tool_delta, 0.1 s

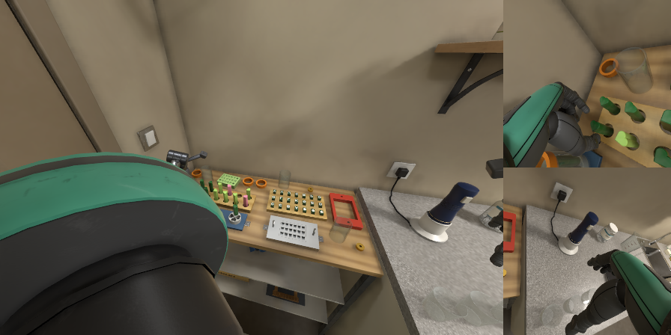R 492 312 192, 0 100 0, 78 0 63, 96, tips 15 -12 123, 21 106 124, 4 106 125, -13 107 122, -28 104 102. L -321 520 635, -1 100 0, 52 1 -85, 24, tips 15 -20 125, 15 -74 126, 6 -43 74, -10 -40 66, -22 -39 60. Base. Head 51 34. Camera 612, 0 57 82, 100 1 0

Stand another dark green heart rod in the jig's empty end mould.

L499503513500500503492t500495500i500505500m500500501r500500500l500500500 B500500500 E500500
